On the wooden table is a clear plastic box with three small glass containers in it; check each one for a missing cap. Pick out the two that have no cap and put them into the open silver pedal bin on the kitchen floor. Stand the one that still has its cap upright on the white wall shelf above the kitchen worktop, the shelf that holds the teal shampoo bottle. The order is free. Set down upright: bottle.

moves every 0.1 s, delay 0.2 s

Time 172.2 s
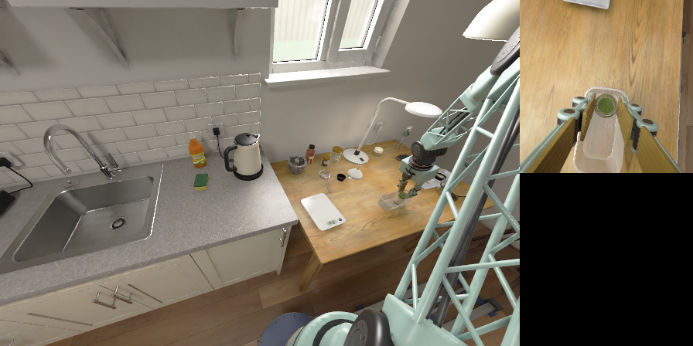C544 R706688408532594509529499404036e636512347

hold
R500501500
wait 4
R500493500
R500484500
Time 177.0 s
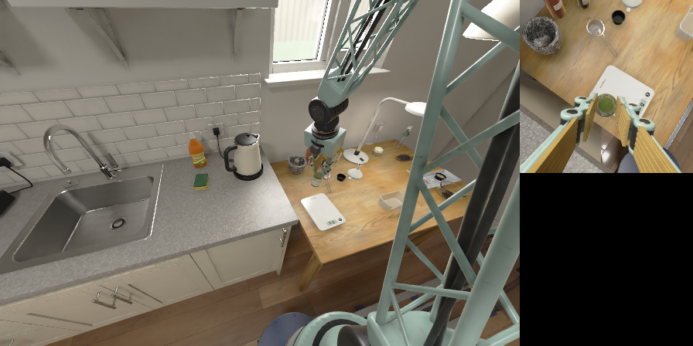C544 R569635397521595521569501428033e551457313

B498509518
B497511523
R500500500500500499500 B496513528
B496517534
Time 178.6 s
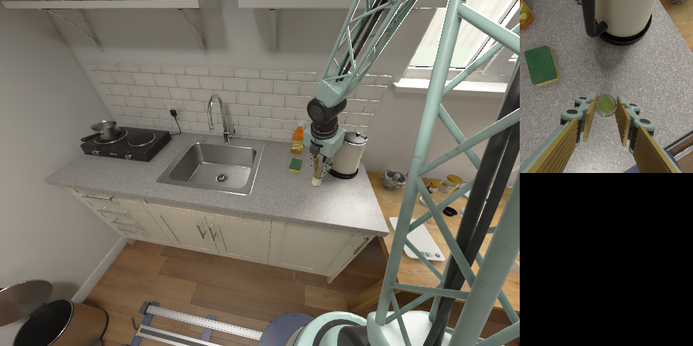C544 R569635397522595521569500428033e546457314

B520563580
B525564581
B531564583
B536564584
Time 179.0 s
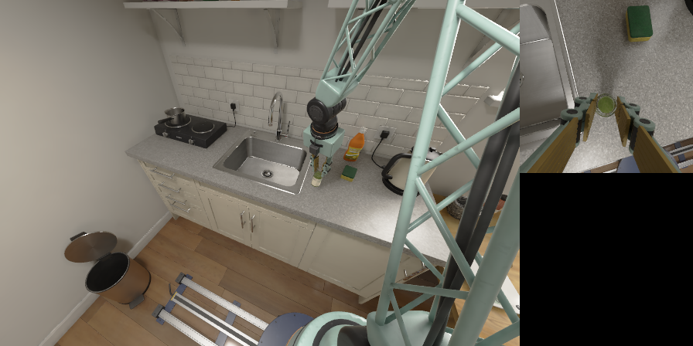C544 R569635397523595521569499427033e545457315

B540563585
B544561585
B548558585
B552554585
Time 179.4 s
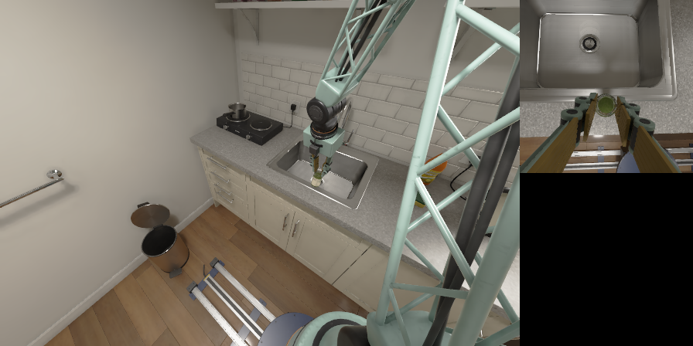C544 R569635397523595521569499427033e545457316

B554550585
B555546583
B557540582
B558535581
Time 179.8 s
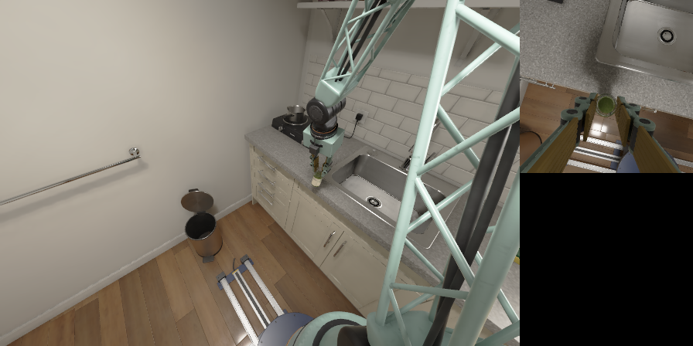C544 R569635397523595520569499427033e546457316

B557531579
B555526577
B552520574
B550516570
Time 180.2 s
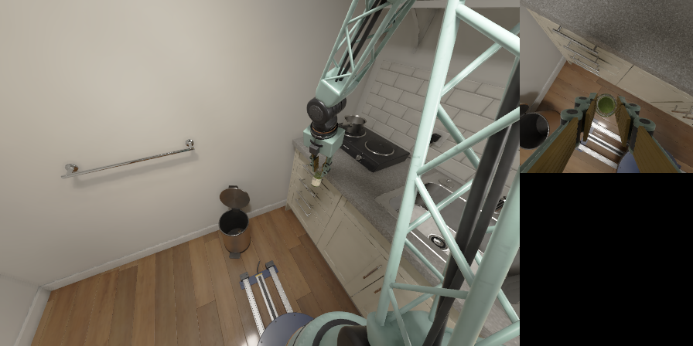C544 R569635397523595520569499427033e548457316

B547512567
B544509564
B540507562
B537504558
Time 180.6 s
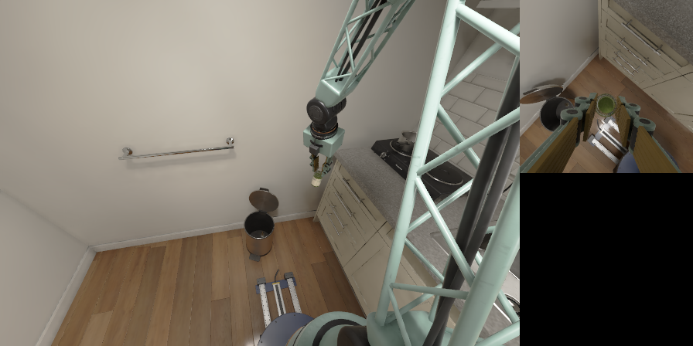C544 R569635397523595521569499427033e549457315

B532501553
B528500549
B525500545
B522499540
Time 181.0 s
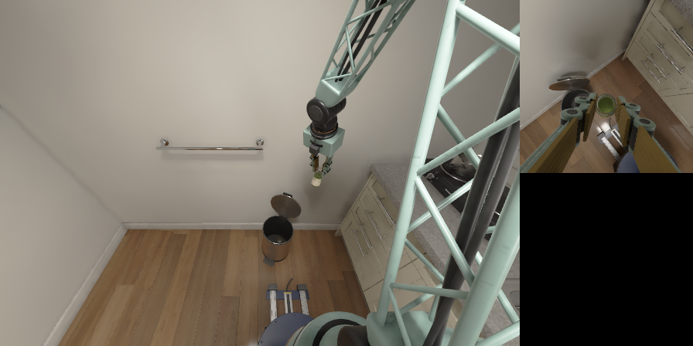C544 R569635397522595521569499427033e550457315

B518498535
B515498530
B512498525
B510498520
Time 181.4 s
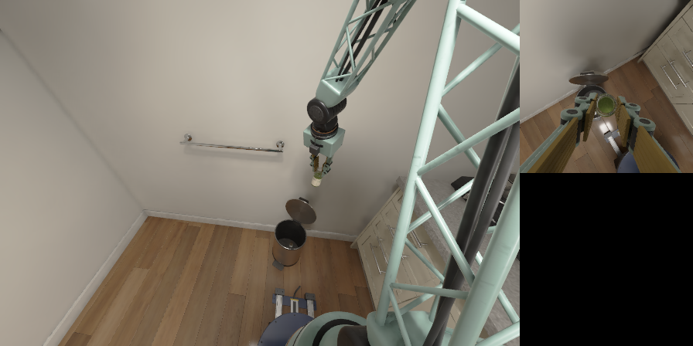C544 R569635397522595521569500427033e550457314

B507499514
B504500509
B502500505
hold
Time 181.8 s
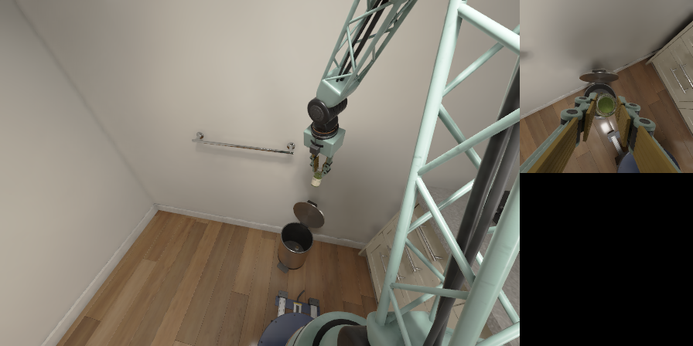C544 R569635397522595521569500428033e551457313

hold
hold
hold
R500508501
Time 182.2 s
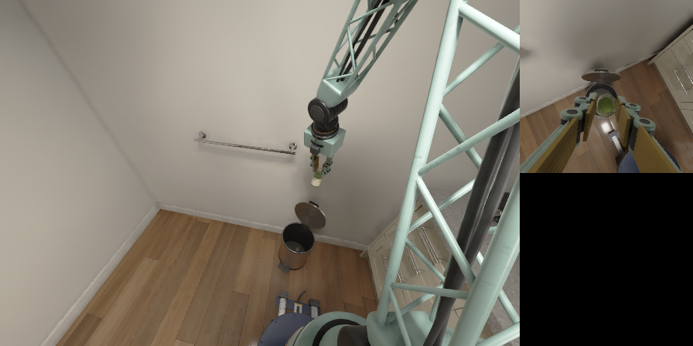C544 R569635397522595521569500428033e551457313

R501519502
R503534505
R504544505
R503550506500501501500
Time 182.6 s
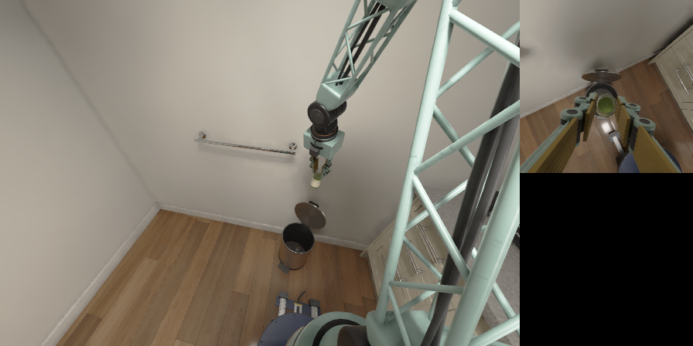C544 R570641398522595521569500428033e552461321

R502549505
R502545505
R503542505500500500500
R503541505
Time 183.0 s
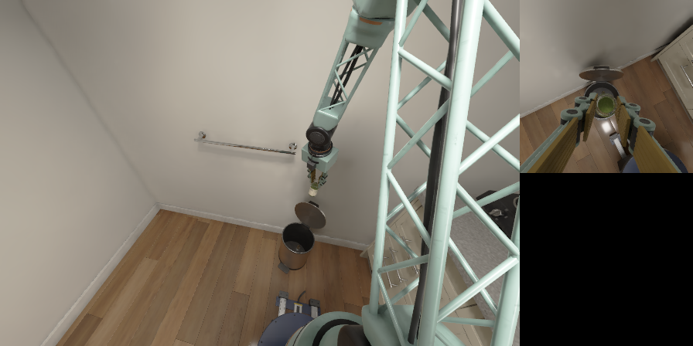C544 R571662400521596520568500427033e553474340

R503541505500500501500
R502541505500501501500
R503543505
R503548506
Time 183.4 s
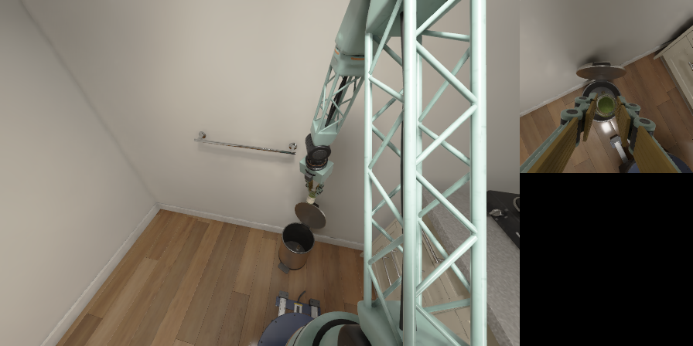C544 R572681402520596519568500426033e555488356

R504551507500500500500
R503552507
R503553505500501501500
R502553504
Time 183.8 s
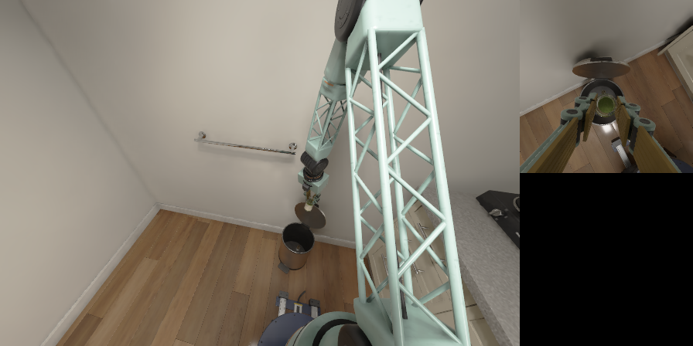C544 R574702405520596518567499426033e556507373

R501554503
R500554503501500501500
R501555502
R500554501500500501500
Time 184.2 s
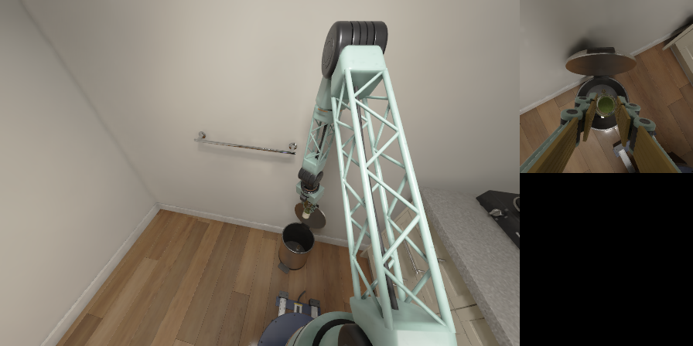C544 R575726406520597517566500425033e558530387

R500553500
R500554500500501500500
R500555501
R500555500
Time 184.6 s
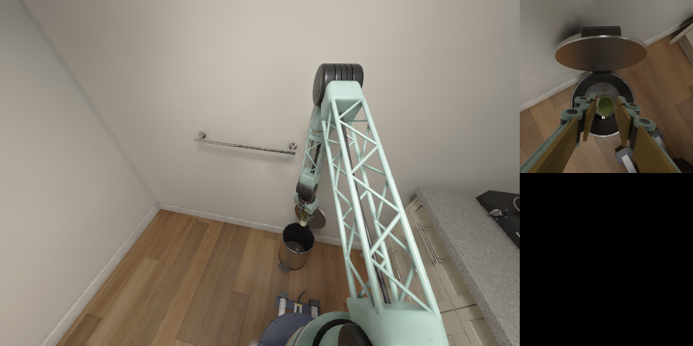C544 R575751406519597516566499425033e559554396

R500554500501500501500
R500554500
R500554501500500501500
R501554501
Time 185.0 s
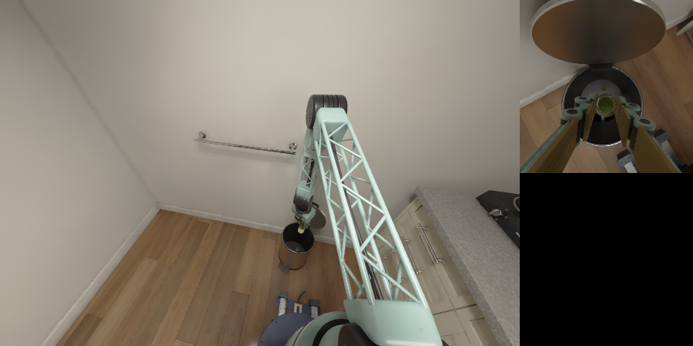C544 R575775406519597515565499424033e559578402

R501554501501500501500
R501554501
R501554501
R502554501
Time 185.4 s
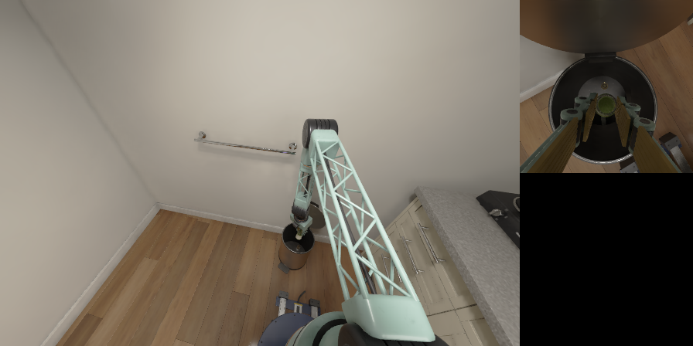C544 R575799407518597514564499423033e560602404

R502555501501500500500
R502554501
R501553501
R502554502
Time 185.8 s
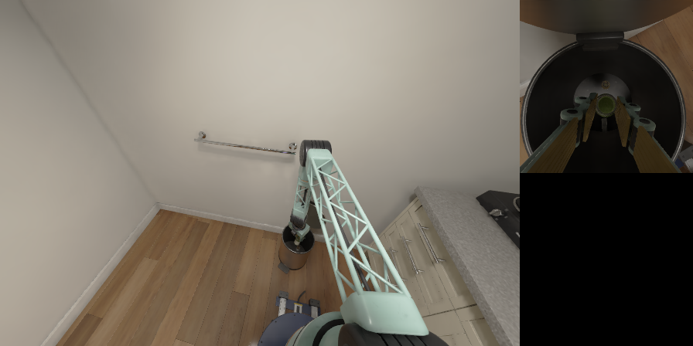C544 R575824407518597513564499423033e560626402

R502554502
R502552501
R502548501
R502543502
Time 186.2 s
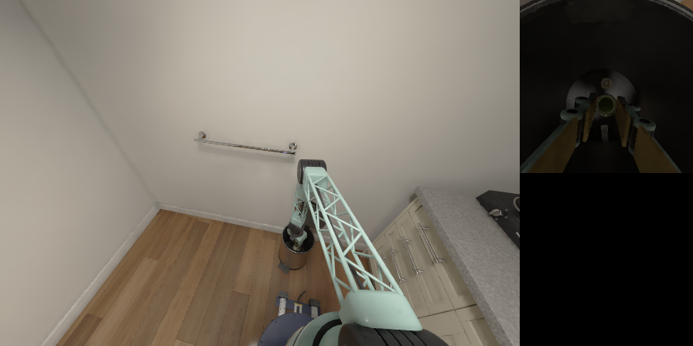C544 R576848407518597513564498423033e561650397

R502535502
R502526502
R501516502
hold
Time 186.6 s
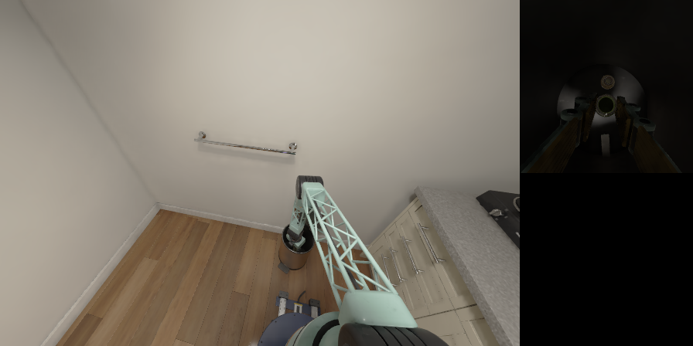C544 R576865407518597514564499423033e561666391

R500500501
hold
hold
R500501500
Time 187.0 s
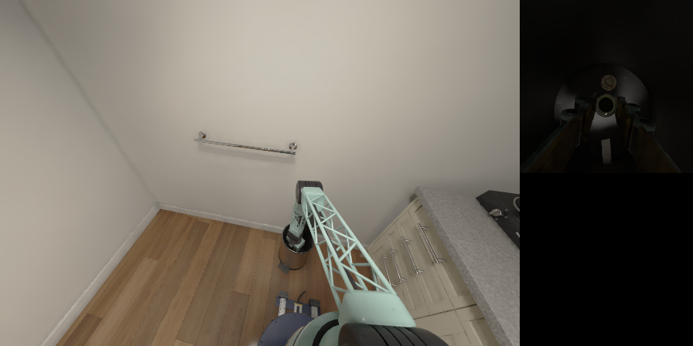C544 R577868408518597515564500423033e561668390

R500503500
R500505500
R500505501
R500505500
